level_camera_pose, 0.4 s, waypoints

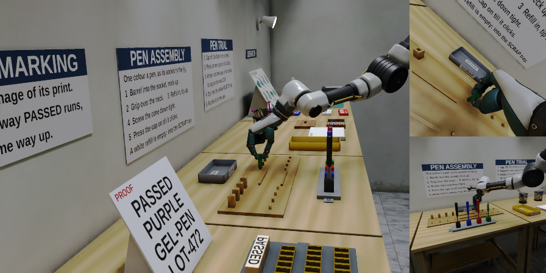R 162 337 1327, -5 100 0, -98 -5 20, 6, tips 15 36 124, 24 57 126, 6 56 125, -10 40 62, -21 39 56. Base. Camera 394, -1 20 98, 100 5 0
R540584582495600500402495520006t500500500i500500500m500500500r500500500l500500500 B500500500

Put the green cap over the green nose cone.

R540580582495600500402495520000t501508498i499496499m500496498r500501496l500501497
